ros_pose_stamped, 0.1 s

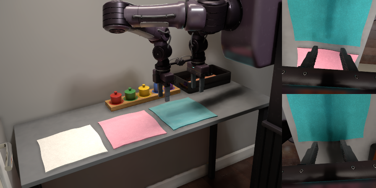R 337 67 112, 0 0 -100, 100 -2 0, 50. L 342 252 112, 0 0 -100, -100 2 0, 50. Base. Camera -655 836 646, 83 -39 -41, -45 -89 -7
right_pose: {position: {x: 0.3367, y: 0.0675, z: 0.1120}, orientation: {x: -0.714, y: -0.700, z: -0.001, w: 0.001}}
right_gripper: {position: 0.0505}
left_pose: {position: {x: 0.3423, y: 0.2515, z: 0.1124}, orientation: {x: -0.700, y: 0.714, z: 0.001, w: 0.001}}
left_gripper: {position: 0.0504}
base: {forward: 0.0000, left: 0.0000, turn_left: 0.000}

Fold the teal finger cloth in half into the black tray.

right_pose: {position: {x: 0.3373, y: 0.0676, z: 0.1106}, orientation: {x: -0.714, y: -0.700, z: -0.001, w: 0.001}}
left_pose: {position: {x: 0.3423, y: 0.2516, z: 0.1109}, orientation: {x: -0.701, y: 0.714, z: 0.001, w: 0.002}}
base: {forward: 0.0002, left: 0.0002, turn_left: 0.000}
